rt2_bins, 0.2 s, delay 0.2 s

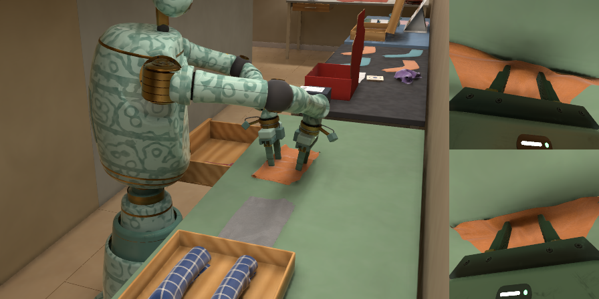R 533 -28 815, -14 9 -99, -51 -86 0, 56. L 449 18 815, 15 -9 -98, 53 85 0, 55. Base. Camera 106 -1578 1512, 10 92 -38, 99 -11 0

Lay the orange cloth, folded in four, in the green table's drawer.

0 128 129 134 127 128 128 107 128 129 134 128 128 128 107 128 128 128
